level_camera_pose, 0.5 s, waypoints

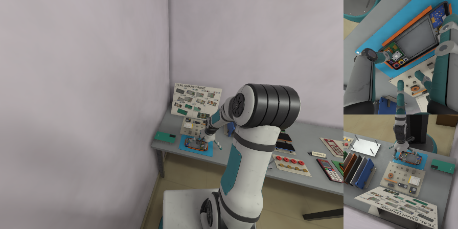R 250 739 490, 4 98 17, 25 -18 95, 73, tips 0 -44 147, 112 -37 130, 26 36 146, -26 36 146, -112 -36 129. Base. Camera 780, 0 69 73, 100 0 0
R562685372504598517525482595073t500500500i500500500m500500500r500500500l500500500 B500500500

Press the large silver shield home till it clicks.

R560685375504598517525482595072t500501500i499500500r501499500l501500501 B499500500
